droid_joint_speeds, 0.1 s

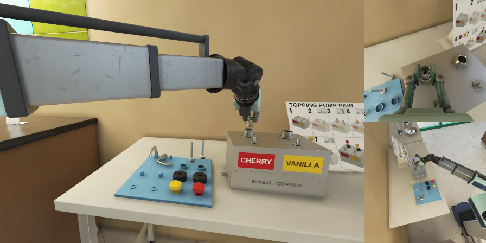R joints -43 93 142 135 29 -46 143, 652 675 1002, 29 75 -60, 93 -36 -1, 23. Torso joints 612. Base. Camera 507 38 1100, -16 97 -19, 99 16 1

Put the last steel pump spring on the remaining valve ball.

[0.00, -0.09, -0.001, 0.000, 0.04, 0.07, -0.06, 0.81, 0.000, 0.000, 0.000, 0.00]
